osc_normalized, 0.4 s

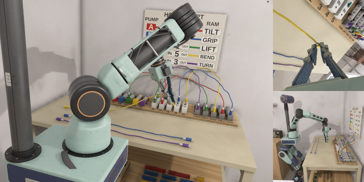R 541 -179 926, 8 -42 -91, 75 -57 33, 13. Camera -521 -281 1295, 92 24 -31, 28 -96 7

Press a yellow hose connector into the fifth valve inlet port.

[0.279, -0.196, 0.022, 0.406, -0.392, -0.408, 1.00]
